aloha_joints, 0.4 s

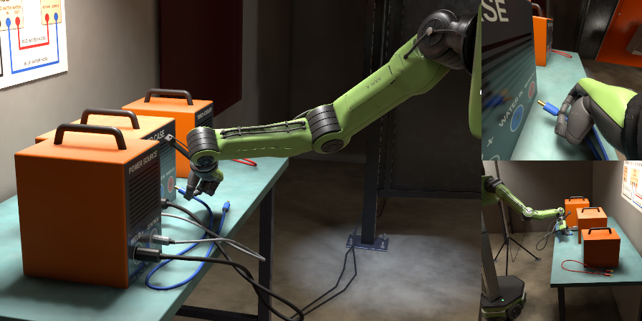R joints 17 46 63 -98 138, 382 -659 40, 19 -37 -91, -88 -48 1, 0, tips 18 35 107, 19 53 109, 6 45 63, -10 43 56. Torso joints 775. Base. Camera 1166 771 588, -52 -81 -27, -84 54 1
[0.303, 0.800, 1.103, -1.712, 2.414, 0.00, 0.018, 0.035, 0.107, 0.019, 0.053, 0.109, 0.006, 0.045, 0.063, -0.010, 0.043, 0.056, 0.775, 0.000, 0.000, 0.000]

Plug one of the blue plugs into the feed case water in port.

[0.198, 0.823, 1.215, -1.603, 2.275, 0.00, 0.019, 0.049, 0.099, 0.022, 0.041, 0.100, 0.006, 0.044, 0.063, -0.010, 0.043, 0.056, 0.775, 0.000, 0.000, 0.000]
